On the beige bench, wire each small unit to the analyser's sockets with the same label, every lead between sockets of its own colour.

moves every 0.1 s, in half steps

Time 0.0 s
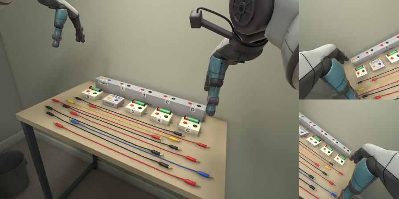C529 R547551352499600499530501595119t521486652i530630654m506630655e569528220 L423538427501600500470500405119t522514652i530370654m506370654e311532388

hold
B495498496
B483493487
B469487477
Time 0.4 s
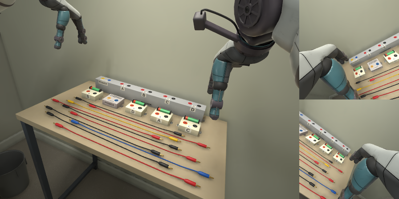C529 R549551346500600498532502595119t521486652i530630654m506630655e569527215 L427539424501600499468499405119t521514652i530370654m506370654e313532386

B460483470
B459483469
B466486475
B482492486
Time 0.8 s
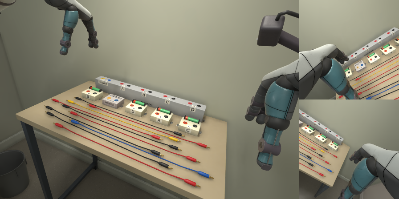C529 R559550315499600500539500592119t521486652i530630654m506630655e567528183 L443537402500600501461501408119t522514652i530370654m506370654e327532376

hold
hold
hold
hold
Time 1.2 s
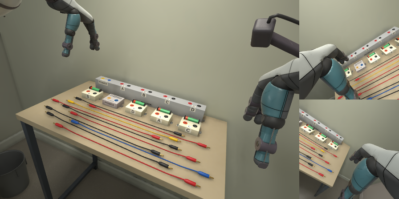C529 R559551316499600499540501592119t521486652i530630654m506630655e567528181 L443539404501600500461500408119t521514652i530370654m506370654e328532375

hold
hold
hold
hold
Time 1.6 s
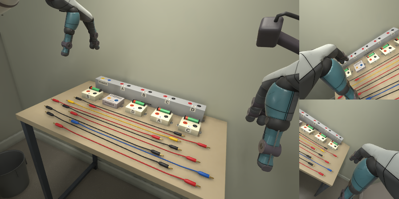C529 R559551314499600500540501592119t521486652i530630654m506630655e567528181 L444538403501600500460500408119t522514652i530370654m506370654e328532375

hold
hold
E502496
E513481
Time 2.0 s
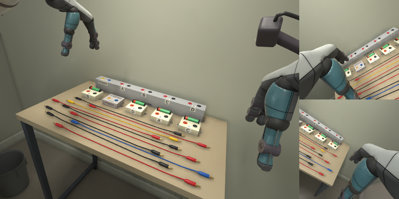C529 R559550314499600500540501592119t521486652i530630654m506630655e567528181 L444538402501600500460500408119t522514652i530370654m506370654e328532375

E527460
E534449
E528458
hold
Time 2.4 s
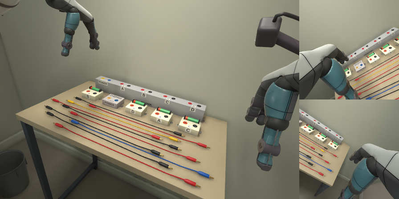C529 R559551314499600499540501592119t521486652i530630654m506630655e567528181 L444538403501600500460500408119t522514652i530370654m506370654e328532375

hold
hold
hold
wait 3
Ri499500500m500495500
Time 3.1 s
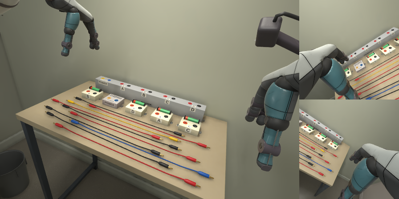C529 R559551314499600499540501592119t521486652i530630654m506630654e567528181 L444538403501600500460500408119t522514652i530370654m506370654e328532375

Ri496500500m500471496
Ri494500499m501438475
Ri493500499m502437452
Rm502459448
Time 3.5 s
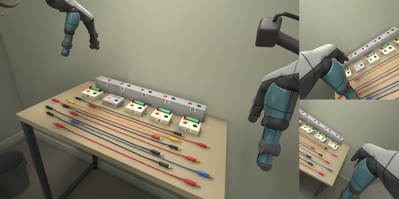C529 R559551314499600499540501592090t521486652i523629653m507563619e567528181 L444538403501600500460500408119t522514652i530370654m506370654e328532375

Rm502484468
hold
Rm501498493
hold
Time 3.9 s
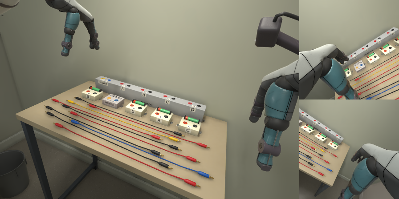C529 R559551314499600499540501592086t521486652i522630653m509555596e567528181 L444538403501600500460500408119t522514652i530370654m506370654e328532375

hold
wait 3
Li499500500m500502500
Li497500500m500524498
Li494500500m500554482
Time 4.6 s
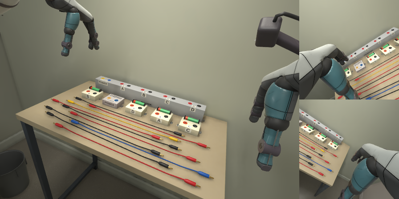C529 R559551314499600499540501592086t521486652i522630653m509555593e567528181 L444538403501600500460500408119t522514652i529370654m506376654e328532375

Li493500499m502567454
Lm503549448
Lm502521463
hold
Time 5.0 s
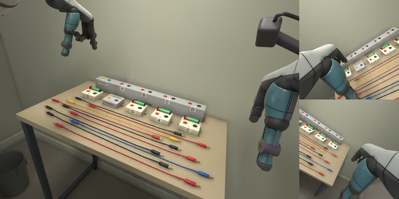C529 R559551314499600499540501592086t521486652i522630653m509555593e567528181 L444538403501600500460500408084t522514652i522374654m508445600e328532375

Lm500502492
Lm500501494
hold
hold
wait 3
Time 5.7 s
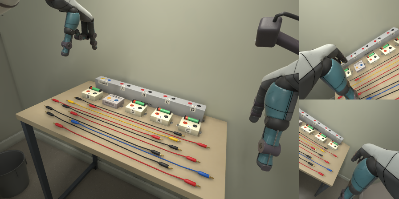C529 R559551314499600499540501592086t521486652i522630653m509555593e567528181 L444538403501600500460500408083t522514652i522374654m508446593e328532375

R502502499
hold
R505504496500502500500
R506506493
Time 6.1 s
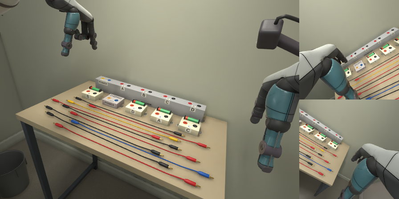C529 R560551314499600499541501591086t521486652i522630653m509555593e567529181 L444538403501600500460500408083t522514652i522374654m508446593e328532375

R508508492498502501500e499506494
R509510492498504501500e499504492
R511512491e500510491
R513514490500504500500e501516493
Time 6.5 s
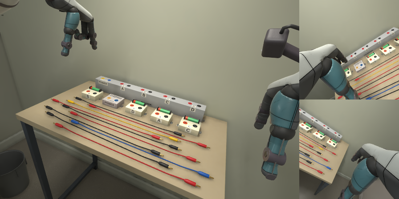C529 R562553312499600499543502590086t521486652i522630653m509555593e567531179 L444538403501600500460500408083t522514652i522374654m508446593e328532375

R514516487497504499500e502518490
R514518487497506499500e503520492
R514518487498506501500e502520490
R514522487498506501500e503524492
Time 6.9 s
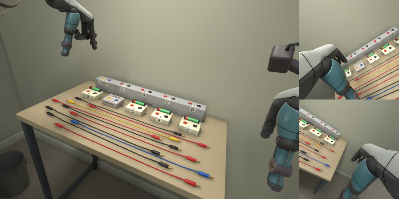C529 R564557310499600498546502589086t521486652i522630653m509555593e568535178 L444538403501600500460500408083t522514652i522374654m508446593e328532375

R514524487497504499500e504526494
R514526487496504500500e505526496
R514526487496506502500e504526494
R512528488498506501500e504528498
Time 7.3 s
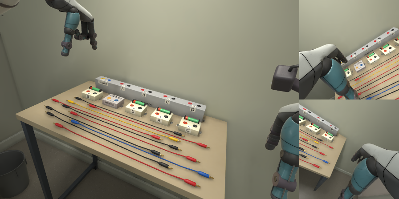C529 R568563307498600496550505587086t521486652i522630653m509555593e569542177 L444538403501600500460500408083t522514652i522374654m508446593e328532375

R511530491497506499500e505532498
R508532492496504500500e507530506
R507532495496504500500e507530506
R505532498496504500500e508532508
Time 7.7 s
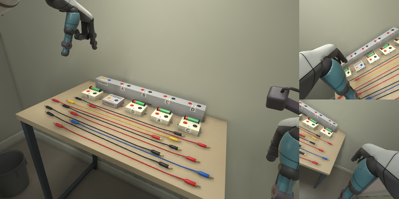C529 R569569305498600494552507585086t521486652i522630653m509555593e570549177 L444538403501600500460500408083t522514652i522374654m508446593e328532375

R502532499496504500500e509536511
R499532503e510538513
R498532505497502497500e511538519
R495530509495502498500e510536522
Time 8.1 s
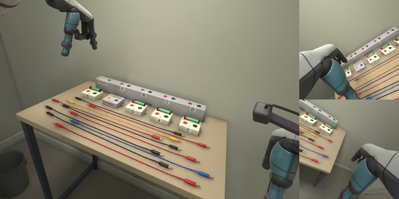C529 R569576306498600491554508584086t521486652i522630653m509555593e572556180 L444538403501600500460500408083t522514652i522374654m508446593e328532375

R493532509495502498500
R491528515496500495500e512536527
R487526516496500495500e513534534 Le497498497
R486524519496500495500e514530537
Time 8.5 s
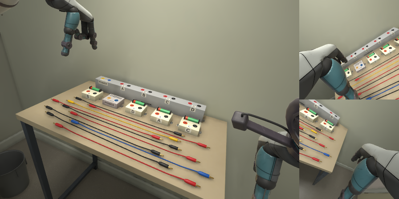C529 R567582308500599488555509583086t521486652i522630653m509555593e574562185 L444538403501600500460500408083t522514652i522374654m508446593e328531375

R483522521495500493500e514526542
R481520526495498493500e514522542
R481516526495498493500e512516543
R480512524494498492500e512514543
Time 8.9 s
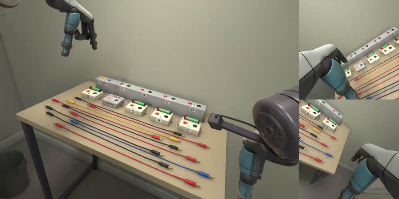C529 R564585313505599485554510583086t521486652i522630653m509555593e577567194 L444538403501600500460500408083t522514652i522374654m508446593e328532375

R476510526496498491500e510508548
R476508526496498491500e509504546
R479504527497498488500e508500544
R478502525497496488500e507498545
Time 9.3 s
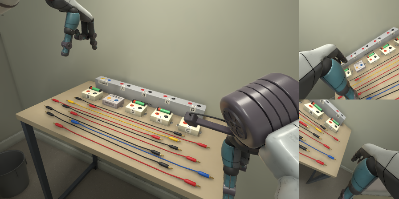C529 R559587319513598483554508584086t521486652i522630653m509555593e579568203 L444538403501600500460500408083t522514652i522374654m508446593e328532375

R476502526494496487500e507492547
R476500526494494487500e506486548
R475498524495494485500e505488546
R478496520497496484500e503486542
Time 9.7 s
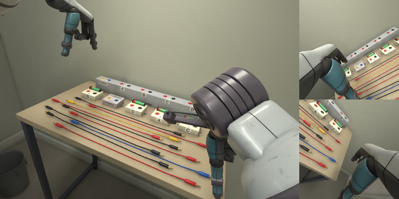C529 R555587323524595480551505586086t521486652i522630653m509555593e580566213 L444538403501600500460500408083t522514652i522374654m508446593e328531375

R479494522497496484500e503482542
R480492520495496485500e502478540
R480490520495496485500e502472539
R483488516497496484500e500476535
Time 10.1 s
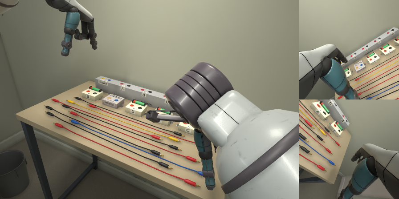C529 R551585328535591478549502587086t521486652i522630653m509555593e580561222 L444538403501600500460500408083t522514652i522374654m508446593e328531375

R482488514497496484500e499474533
R486486513497496484500e497470532
R486486513498498486500e498472529 Le497498499
R487486510498498486500e499476527
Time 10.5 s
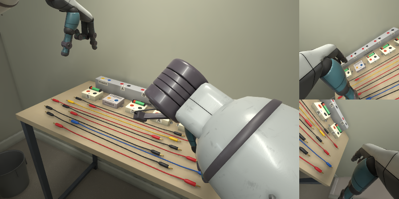C529 R549582330546586478547498588086t521486652i522630653m509555593e580555228 L444538403501600500460500408083t522514652i522374654m508446593e328531375

R489486509498498486500e498476525
R492486508498498486500e495474519
R492488506499498487500e495472518
R493488503499500487500e497476514
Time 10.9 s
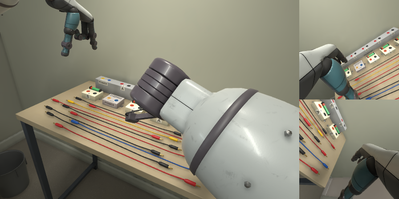C529 R547579332555581478546494589086t521486652i522630653m509555593e579550233 L444538403501600500460500408083t522514652i522374654m508446593e328531375

R493486505500500489500e496482517
R493488505499500492500e495480518
R495490504499500492500e497480512
R498492501499500492500e497484508
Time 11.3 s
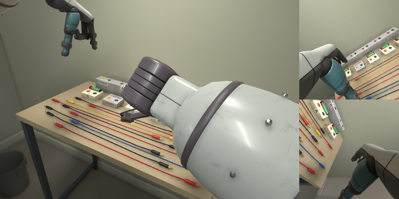C529 R546576332560577477545491589086t521486652i522630653m509555593e578546236 L444538403501600500460500408083t522514652i522374654m508446593e328531375

R498492501499498494500e496488506
R496494502500498496500e499492503
R498496501501500497500e497490503
Re497496503
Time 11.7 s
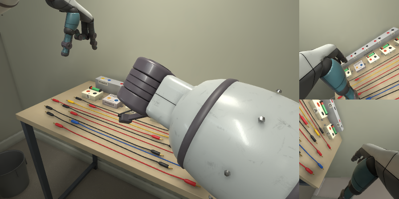C529 R546575333562575477545490589086t521486652i522630653m509555593e578544237 L444538403501600500460500408083t522514652i522374654m508446593e328531375

R501498502
hold
hold
hold
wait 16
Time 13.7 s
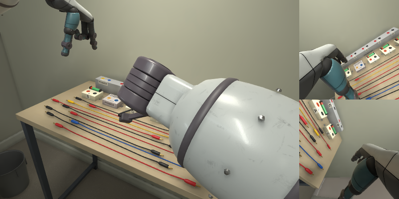C529 R546575333562575477545490589086t521486652i522630653m509555593e578543237 L444538403501600500460500408083t522514652i522374654m508446593e328531375

R498502501t500503501i500490502 L497506499t500498501i499503501
R498506501t500506501i500487502 L495512498501500502500t500494501i500507500
R498510501499500498500t500509501i500485501 L489520496t500491501i500509500
R498512501t500510500i500488500 L487526495502500504500t500489501i500510500
